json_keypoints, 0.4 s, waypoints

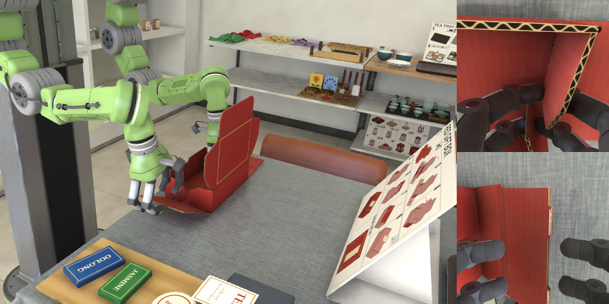R 488 -176 68, 10 26 -96, 4 -96 -26, 44, tips 18 -30 131, 18 30 131, -18 30 131, -18 -30 131. L 489 120 21, 19 2 -98, -3 100 1, 0, tips 20 17 147, 18 4 139, -18 -6 144, -18 8 144. Base. Camera 948 -790 551, -40 81 -42, 88 47 6
{"right": {"points": [476.2, -208.1, 183.0, 486.7, -145.7, 76.2, 489.1, -207.2, 59.5], "thumb": [18.3, -29.7, 130.8], "index": [18.4, 30.0, 130.7], "middle": [-18.4, 29.8, 130.6], "ring": [-18.4, -30.0, 131.1]}, "left": {"points": [466.8, 118.2, 139.2, 488.8, 130.3, 21.4, 489.3, 110.3, 21.1], "thumb": [19.6, 16.8, 146.7], "index": [18.4, 3.8, 138.8], "middle": [-18.4, -6.2, 143.9], "ring": [-18.4, 7.9, 144.0]}, "base": [0.0, 0.0, 0.000]}

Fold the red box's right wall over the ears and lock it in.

{"right": {"points": [470.6, -151.7, 187.3, 490.0, -89.5, 81.7, 492.5, -150.9, 65.2], "thumb": [18.3, -29.4, 130.6], "index": [18.4, 30.4, 130.2], "middle": [-18.4, 30.0, 130.6], "ring": [-18.4, -30.6, 131.3]}, "left": {"points": [465.8, 118.5, 129.1, 485.9, 129.0, 10.8, 486.5, 109.1, 10.8], "thumb": [20.4, -6.7, 136.3], "index": [18.4, 18.5, 129.4], "middle": [-18.4, 8.6, 136.6], "ring": [-18.4, -10.0, 135.6]}, "base": [0.0, 0.0, -0.001]}
